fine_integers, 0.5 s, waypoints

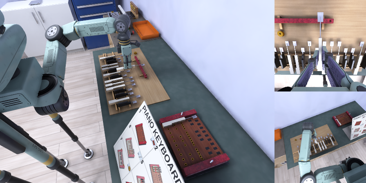R 619 205 115, 0 1 -100, 0 -100 -1, 8. Base. Camera 497 -503 641, 16 66 -73, 96 -28 -4
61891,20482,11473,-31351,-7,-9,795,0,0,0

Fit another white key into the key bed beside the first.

67775,1321,11447,-31400,-1,-16,17,6,11,0
